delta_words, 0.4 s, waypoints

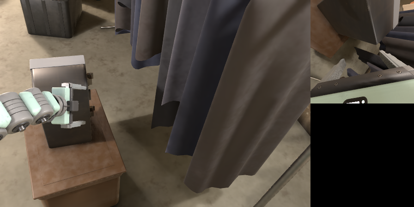R -171 759 666, 32 68 66, -6 -68 73, 110. Base. Camera 1536, 9 73 68, 99 -12 0

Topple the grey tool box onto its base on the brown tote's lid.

R left 75 down 16 away 30 tipaway 23 cw 6 tipright 9 B500500500
